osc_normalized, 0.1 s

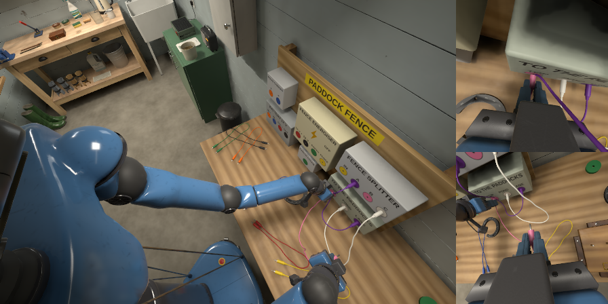R 503 -143 239, 54 14 -83, -1 -98 -18, 11. L 710 69 77, 50 -15 -85, -1 -99 17, 11. Base. Camera 277 -117 1024, 12 55 -83, 89 -42 -15

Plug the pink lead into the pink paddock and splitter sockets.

[0.000, 0.000, 0.000, 0.000, 0.000, 0.000, 1.00, 0.031, 0.001, 0.009, -0.014, -0.014, -0.001, 1.00, 0.000, 0.000, 0.000]
